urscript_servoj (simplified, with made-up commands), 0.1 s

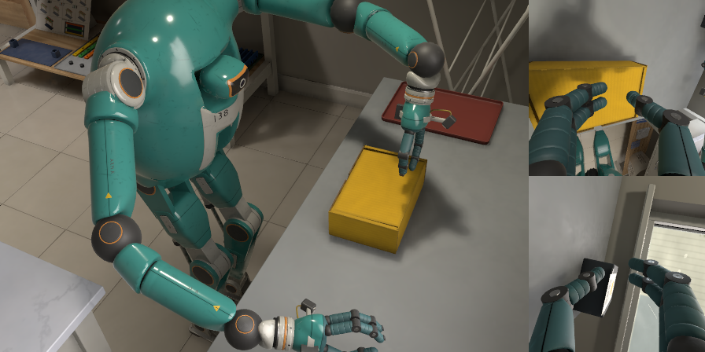R joints 40 59 -34 60 -11 24 62, 678 -412 891, 89 42 -18, 7 25 96, 32, tips 0 -25 145, 12 23 147, -12 23 146. L joints 94 26 -61 51 -85 80 -46, 605 -16 967, 2 -37 -93, 3 -93 37, 26, tips 0 22 145, 12 -21 146, -12 -21 147. Torso joints 471. Base. Camera 836 -963 1835, -39 62 -68, 88 47 -8
right: servoj([0.6971, 1.0214, -0.5941, 1.0499, -0.1913, 0.4222, 1.0898])
right: rq_move(191)
right: set_thumb([0.000, -0.025, 0.145])
right: set_index([0.012, 0.023, 0.147])
right: set_middle([-0.012, 0.023, 0.146])
left: servoj([1.6375, 0.4588, -1.0590, 0.8924, -1.4917, 1.3989, -0.8026])
left: rq_move(203)
left: set_thumb([0.000, 0.022, 0.145])
left: set_index([0.012, -0.021, 0.146])
left: set_middle([-0.012, -0.021, 0.147])
set_torso([0.471])
set_base([0.000, 0.000, 0.0000])

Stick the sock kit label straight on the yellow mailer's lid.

right: servoj([0.6719, 0.9896, -0.5396, 1.0102, -0.1093, 0.3196, 1.1573])
right: rq_move(190)
right: set_thumb([0.000, -0.026, 0.145])
right: set_index([0.012, 0.024, 0.147])
right: set_middle([-0.012, 0.024, 0.146])
left: servoj([1.6373, 0.4580, -1.0593, 0.8910, -1.4918, 1.3989, -0.8037])
